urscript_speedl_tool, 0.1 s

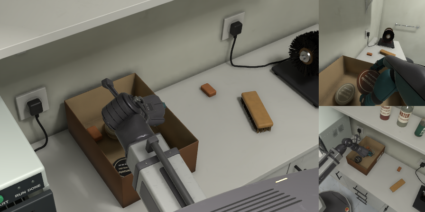R -31 949 944, -27 85 45, 86 0 51, 70, tips 15 3 122, 24 89 122, 6 89 123, -8 29 64, -17 31 57. Camera 1096, 2 70 72, 100 -2 0

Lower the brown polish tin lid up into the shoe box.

speedl(in_tool([-0.038, -0.025, 0.058, 0.05, -0.01, 0.03]), a=5)
rq_move(102)
set_thumb([0.000, 0.000, 0.000])
set_index([0.000, 0.000, 0.000])
set_middle([0.000, 0.000, 0.000])
set_ring([0.000, 0.000, 0.000])
set_little([0.000, 0.000, 0.000])
